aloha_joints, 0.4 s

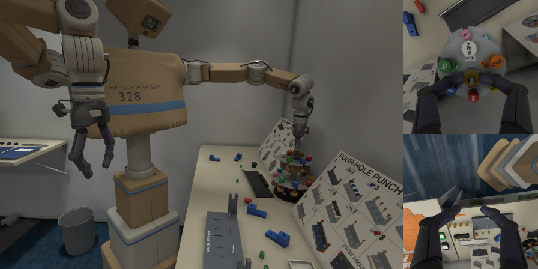R joints 125 35 -117 119 -72 22 45, 347 -253 1097, 0 0 -100, -57 82 0, 38, tips 0 -27 146, 0 27 147. L joints 97 44 -122 49 -70 21 32, 451 519 968, 1 1 -100, -42 91 0, 22, tips 0 21 130, 0 -17 130. Torso joints 598. Base. Camera 830 -371 1291, -72 64 -26, 66 75 1
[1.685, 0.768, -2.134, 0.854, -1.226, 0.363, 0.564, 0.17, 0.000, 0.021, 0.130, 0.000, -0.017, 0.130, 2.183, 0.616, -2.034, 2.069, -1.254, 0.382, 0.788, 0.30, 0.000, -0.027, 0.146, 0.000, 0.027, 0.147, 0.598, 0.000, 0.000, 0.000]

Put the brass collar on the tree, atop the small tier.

[1.689, 0.766, -2.138, 0.840, -1.232, 0.380, 0.551, 0.25, 0.000, 0.027, 0.131, 0.000, -0.023, 0.130, 2.184, 0.616, -2.034, 2.069, -1.254, 0.383, 0.788, 0.30, 0.000, -0.027, 0.146, 0.000, 0.027, 0.147, 0.598, 0.000, 0.000, 0.000]
